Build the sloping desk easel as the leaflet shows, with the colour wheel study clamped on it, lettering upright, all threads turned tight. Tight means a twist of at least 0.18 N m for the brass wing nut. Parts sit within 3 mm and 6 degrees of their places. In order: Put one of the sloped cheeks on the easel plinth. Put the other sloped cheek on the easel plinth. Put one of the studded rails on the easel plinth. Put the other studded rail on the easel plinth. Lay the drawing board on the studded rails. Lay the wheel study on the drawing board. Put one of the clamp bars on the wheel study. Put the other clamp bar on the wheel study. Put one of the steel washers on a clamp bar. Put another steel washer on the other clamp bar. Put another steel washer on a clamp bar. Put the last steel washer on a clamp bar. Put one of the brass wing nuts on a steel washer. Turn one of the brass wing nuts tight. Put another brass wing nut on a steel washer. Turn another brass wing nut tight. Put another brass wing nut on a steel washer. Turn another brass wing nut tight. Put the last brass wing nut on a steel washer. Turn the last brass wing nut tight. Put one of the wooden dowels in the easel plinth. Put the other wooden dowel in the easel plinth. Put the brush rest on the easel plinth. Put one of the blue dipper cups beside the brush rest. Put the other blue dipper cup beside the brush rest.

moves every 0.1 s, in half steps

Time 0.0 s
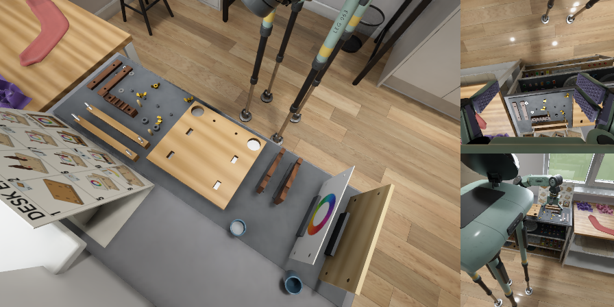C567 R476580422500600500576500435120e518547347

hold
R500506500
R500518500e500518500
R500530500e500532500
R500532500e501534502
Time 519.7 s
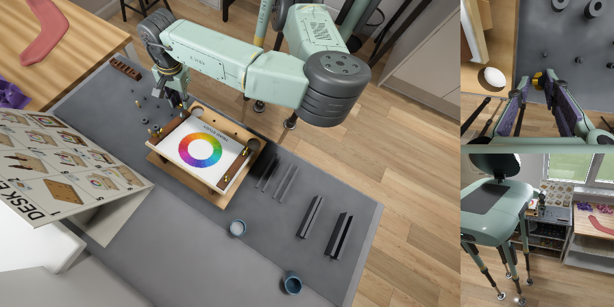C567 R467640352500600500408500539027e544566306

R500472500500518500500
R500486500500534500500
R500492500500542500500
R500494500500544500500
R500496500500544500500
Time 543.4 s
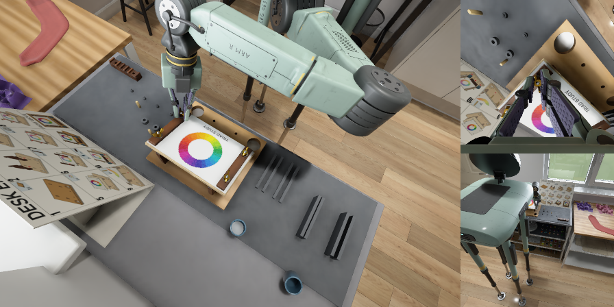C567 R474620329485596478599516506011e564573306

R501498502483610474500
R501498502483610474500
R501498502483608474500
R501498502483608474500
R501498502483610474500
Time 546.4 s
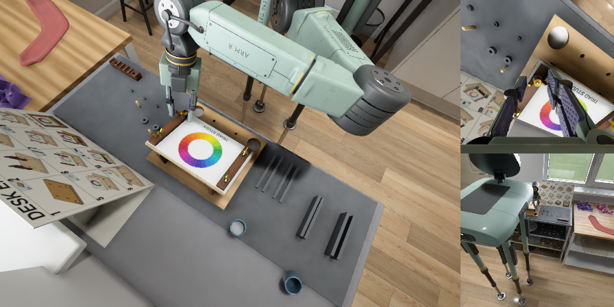C567 R474620329486596478598516507037e564572306

R500500500517388526500e503496501
R502498499516390524500
R501498497517388526500
R500500500515390527500
R500500500517390526500
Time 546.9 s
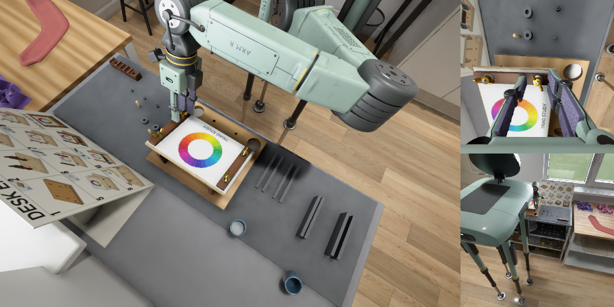C567 R474620329486596478540526588037e565570307

R502500499516392524500e499496503
R502500499516390524500
R501500502515390525500
R500500500515388527500
R500500500517390526500
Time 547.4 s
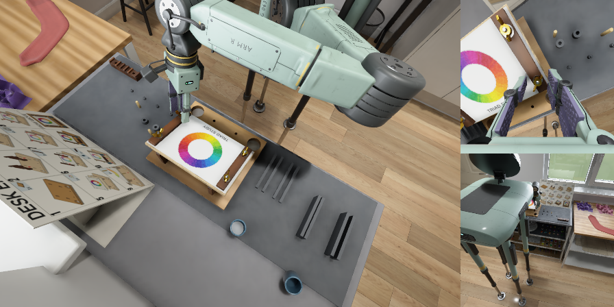C567 R474620329486596478443510582037e566567308

R500500500517388526500
R501500502516390524500
R501500502516390524500e501488504
R500500500517388526500
R500500500515390525500
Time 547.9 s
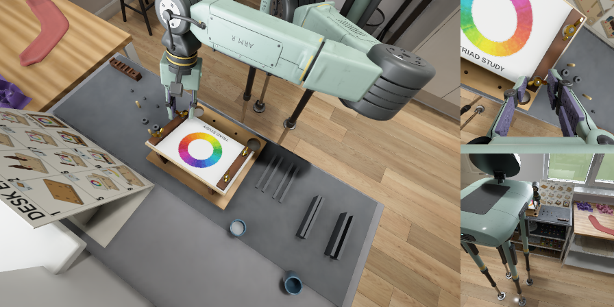C567 R474620329486597478401484495037e566564309

R500500500516388524500
R501500502517390526500e500488506
R500500500515396525500
R500500500509434516500
R500500500504474505500
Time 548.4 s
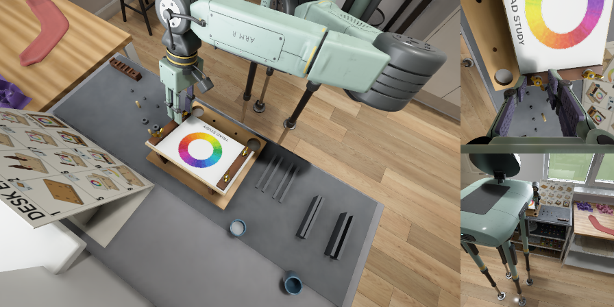C567 R474620330486596478439474426037e567560310

hold
hold
R500500500500502500463
hold
hold
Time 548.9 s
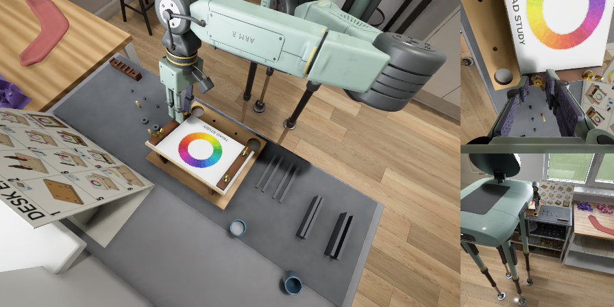C567 R474620330486597478439474425026e567560310

hold
hold
hold
hold
hold
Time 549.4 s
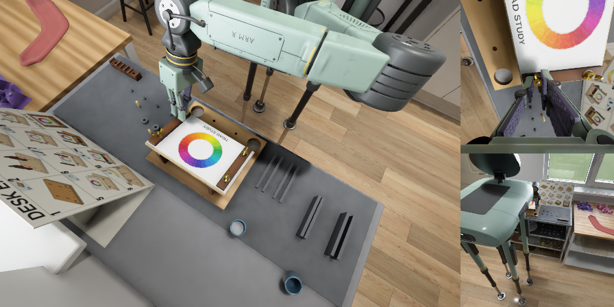C567 R474620330486597478438474426011e567560310

R500500500499506498500
R500500500494544489500
R500500500487584481500
R502500499484608476500e499522492
R502500499484612476500
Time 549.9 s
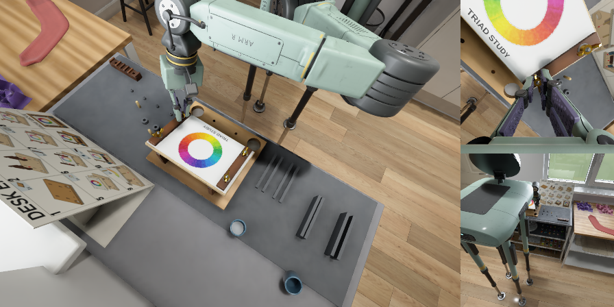C567 R474620329486597478405481476011e567562309

R500500500483612474500
R500500500483612474500
R500498500484610476500
R500498500485608475500e498518494
R500498500485610475500
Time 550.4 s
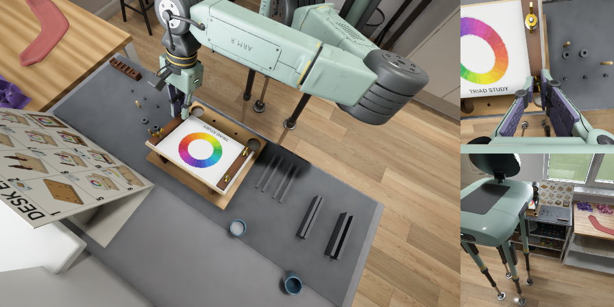C567 R474620329486597478428505569011e566566308

R500500500483612474500
R500500500484610476500
R500500500485610475500
R500498500485610475500
R500498500485610473500e496514495
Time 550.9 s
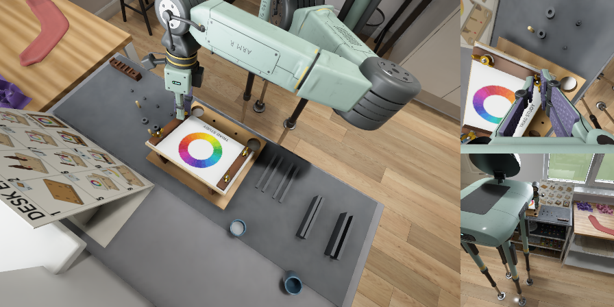C567 R474620329486596478522525594011e565569307

R500498500483610474500
R501500502483610474500
R501498502483610474500
R501498502485610473500
R501498502485610473500
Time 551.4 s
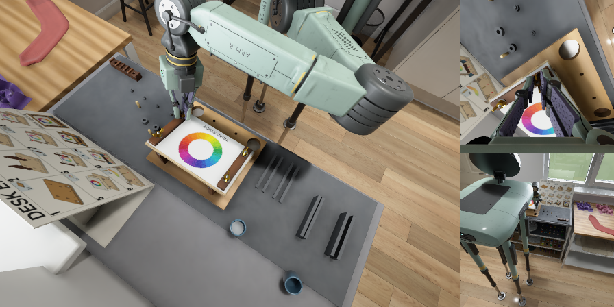C567 R474620329486597478594520526011e565572306

R501498502483610474500e492512496
R501500502483610474500
R501500502483612474500
R501498502483612474500
R501498502483612474500
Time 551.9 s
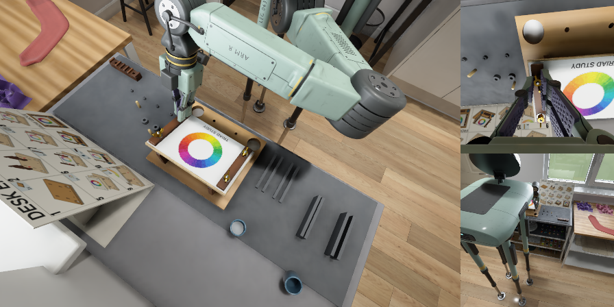C567 R474620329486597479574496433011e564575306

R501498502483608474500
R501498502483610474500
R501498502483610474500e495508497
R501498502484602476500
R500498500489566485500
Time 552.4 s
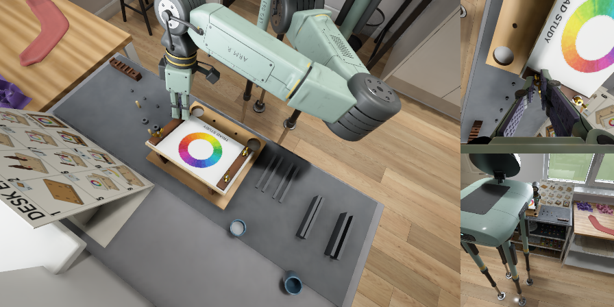C567 R474620330486597478486476404011e563576305

hold
hold
R501498502500500500500
hold
hold
R500498500498500501526
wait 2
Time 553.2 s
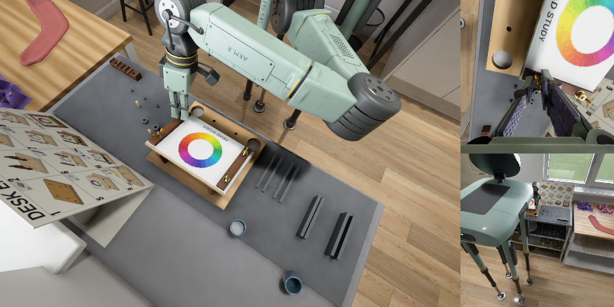C567 R474620330486596478482475405016e563576305

hold
hold
hold
R500500500503494501500
R500500500508456510500
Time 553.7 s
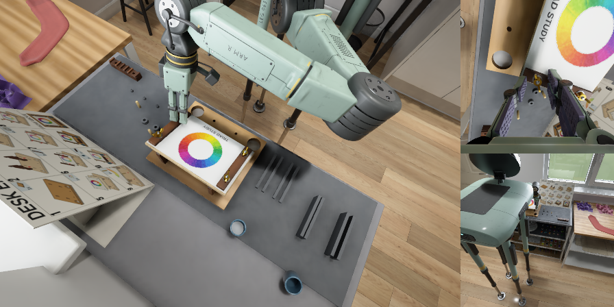C567 R474620330486597478483476404037e563576305

R500500500513416519500
R500500500515394525500
R500500500516388524500e500496500
R500500500517388526500
R499500498517390526500
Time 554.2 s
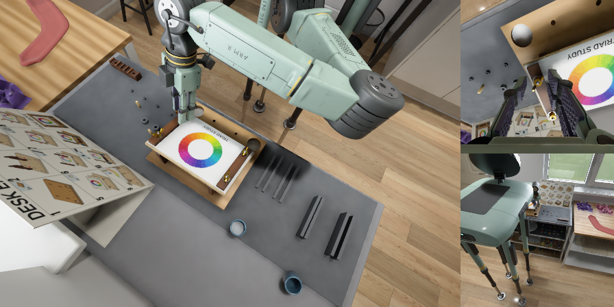C567 R474620330486597478568493427037e564575306

R499500498515392525500
R500500500516388524500
R500500500516388524500e498496501
R499500498517390526500
R499500498515388527500
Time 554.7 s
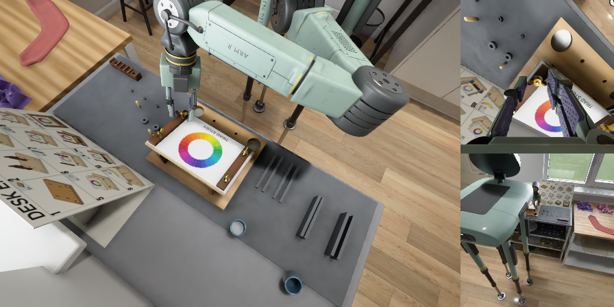C567 R474620329486597478597518517037e564573306

R502500499515388525500
R502498499517388526500
R500500500517390526500
R500500500517388526500
R500500500515390525500e503492501
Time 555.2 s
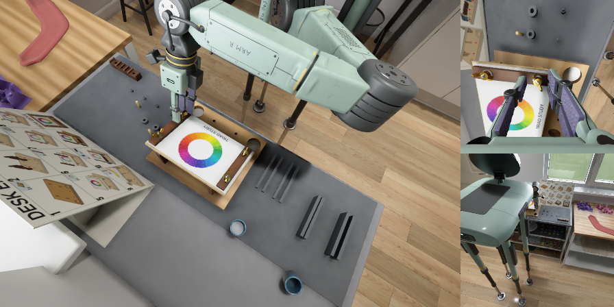C567 R474620329486597478532525591037e565570307

R502500499515388527500
R503500501517388526500
R501500502517388526500
R500500500516392524500
R500500500516390524500e499492503
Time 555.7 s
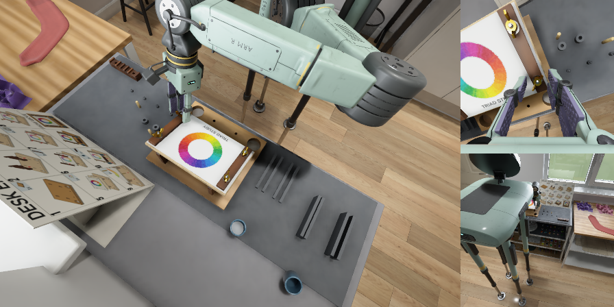C567 R474620329486597478435508576037e566567308

R500500500516390524500
R501500502515390525500
R501500502515390525500
R501500502517390526500
R500500500517390526500
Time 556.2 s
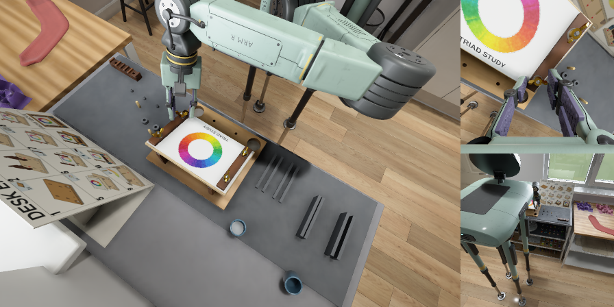C567 R474620330486597478402483486037e566563309

R500500500517388526500e504488505
R498500501514398523500
R498500501509436514500
hold
R502500499501496502500
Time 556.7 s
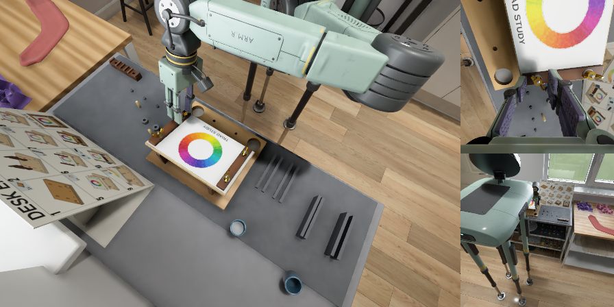C567 R474620330486597478438474426037e567560310

hold
R500500500
R498500501500502500463
hold
hold
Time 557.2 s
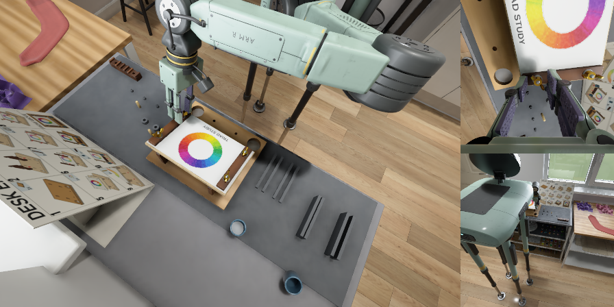C567 R474620330486596478438474426031e567560310

hold
hold
hold
hold
hold
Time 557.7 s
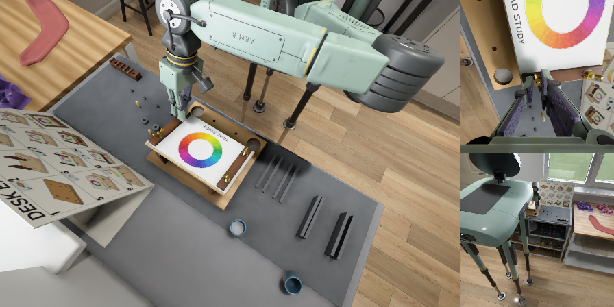C567 R474620330486596478438474426011e567560310

hold
hold
R502500499499506498500
R502500499494544489500
R502500499487584481500
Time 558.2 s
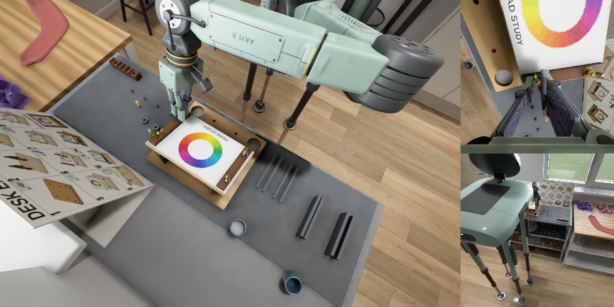C567 R474620330486597478429475434011e567561310

R502500499484608476500e496520493
R500498500483610474500
R500498500483610474500
R500498500484610476500
R500498500484610476500
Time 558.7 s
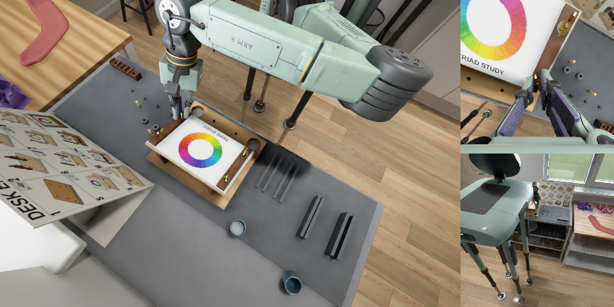C567 R474620329486597478404492526011e566565308

R500498500483612474500e498516494
R500498500483612474500
R500498500485610475500
R500498500485612473500
R500500500483612474500
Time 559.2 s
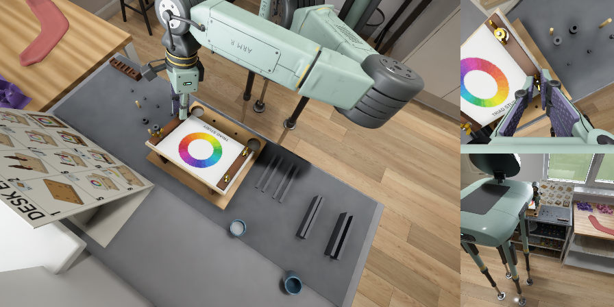C567 R474620329486597478471517594011e566568307

R498500501484610476500
R498498501485610475500e494516496
R498498501485612473500
R500498500483612474500
R501500502483612474500
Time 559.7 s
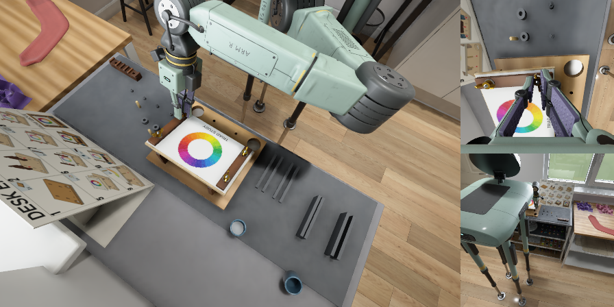C567 R474620329486596478567526570011e565571306

R501498502483610474500
R501498502485610473500
R501498502485610473500e492514496
R501498502483612474500
R501500502483610474500
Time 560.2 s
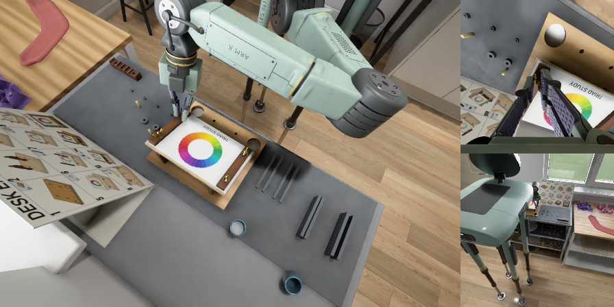C567 R474620329485596478597509477011e564574306

R501500502483608474500
R501500502483610474500
R501498502483612474500
R501498502483610474500
R503498501483612474500e496506499
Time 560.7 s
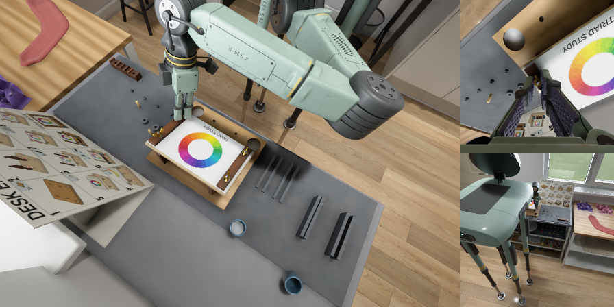C567 R474620329486597478532484407011e564575306

R503498501484600476500
R503498501489566485500
R501498502496526493500
hold
hold
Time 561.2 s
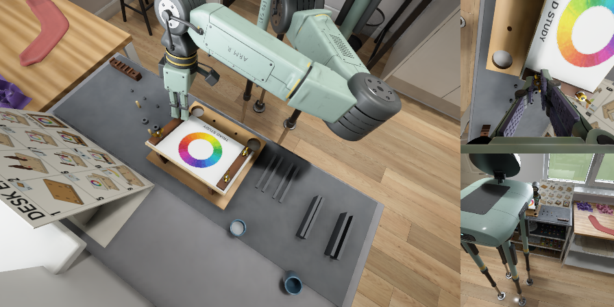C567 R474620330486597478483476405011e563576305

R502498499500500500526
hold
hold
hold
hold
